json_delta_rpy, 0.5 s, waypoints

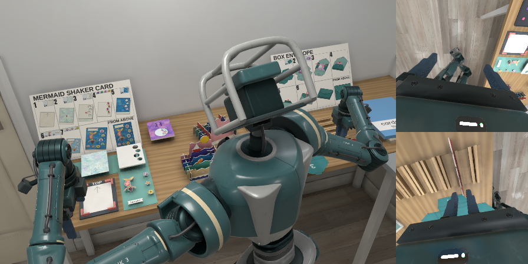R 63 -670 66, 0 1 -100, -86 51 1, 20. L 310 379 300, 1 0 -100, 75 -66 1, 110. Base. Camera -359 584 1005, 57 -56 -60, -72 -69 -4

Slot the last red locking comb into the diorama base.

{"right": {"position": {"x": -1.5, "y": -1.2, "z": -26.5}, "rotation": {"roll": -0.7, "pitch": 0.5, "yaw": 0.0}}, "left": {"position": {"x": 0.1, "y": 0.1, "z": 0.0}}, "base": {"forward": -0.1, "left": 0.1, "turn_left": 0.0}}
